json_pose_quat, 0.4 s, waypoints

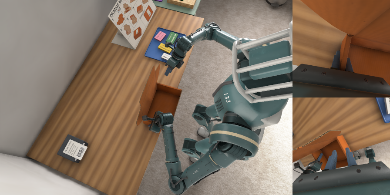R 421 -100 176, 25 30 -92, -25 -90 -36, 28. L 424 181 26, 41 1 -91, 3 -100 0, 9. Base. Camera 266 474 1171, 20 -35 -91, -93 -37 -6
{"right": {"position": [0.421, -0.100, 0.176], "rotation": [0.169, -0.970, 0.144, -0.101], "gripper": 0.028}, "left": {"position": [0.424, 0.181, 0.026], "rotation": [0.002, -0.977, -0.016, -0.211], "gripper": 0.009}, "base": [0.000, 0.000, 0.000]}

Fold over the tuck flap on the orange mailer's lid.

{"right": {"position": [0.429, -0.118, 0.206], "rotation": [0.301, -0.905, 0.300, 0.026]}, "left": {"position": [0.424, 0.183, 0.016], "rotation": [0.005, -0.977, -0.021, -0.214], "gripper": 0.008}}
